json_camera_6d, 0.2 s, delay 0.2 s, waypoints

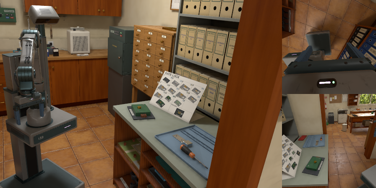R -541 118 1156, -6 94 35, -58 25 -77, 110. Base. Camera 750, 7 -94 -35
{"arm": {"position": [-0.541, 0.118, 1.156], "rotation": [0.809, 0.251, -0.531, -0.584, 0.246, -0.774], "gripper": 0.110}, "base": [0.000, 0.000, 0.000]}

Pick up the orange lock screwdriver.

{"arm": {"position": [-0.540, 0.118, 1.156], "rotation": [0.810, 0.253, -0.529, -0.583, 0.245, -0.775], "gripper": 0.110}, "base": [0.033, -0.001, -0.044]}
